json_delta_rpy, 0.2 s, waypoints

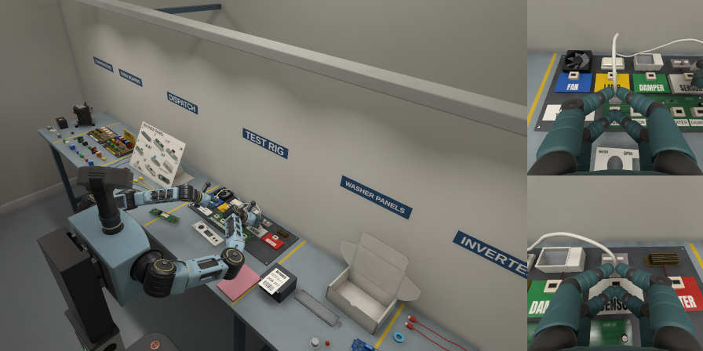R 709 -81 74, 76 -4 -64, -3 -100 3, 1, tips 18 -9 129, 19 8 129, -19 4 130, -19 -5 130. L 604 132 127, 74 0 -67, 0 -100 0, 0, tips 19 8 131, 19 -8 131, -19 -5 131, -19 5 131. Base. Camera -241 -904 1219, 63 53 -57, 67 -74 5

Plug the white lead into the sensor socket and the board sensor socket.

{"right": {"position": {"x": -2.3, "y": -1.5, "z": 0.2}, "rotation": {"roll": 1.1, "pitch": -0.1, "yaw": 0.0}, "grip": 0.00, "thumb": {"thumb_x": 0.0, "thumb_y": 20.8, "thumb_z": -12.4}, "index": {"index_x": 0.0, "index_y": -31.0, "index_z": -21.7}, "middle": {"middle_x": 0.0, "middle_y": -33.8, "middle_z": -26.2}, "ring": {"ring_x": 0.0, "ring_y": 33.7, "ring_z": -25.8}}, "left": {"position": {"x": 0.0, "y": 0.0, "z": 0.1}, "thumb": {"thumb_x": 0.0, "thumb_y": -25.7, "thumb_z": -15.9}, "index": {"index_x": 0.0, "index_y": 37.6, "index_z": -27.9}, "middle": {"middle_x": 0.0, "middle_y": 35.3, "middle_z": -27.6}, "ring": {"ring_x": 0.0, "ring_y": -35.2, "ring_z": -27.5}}}
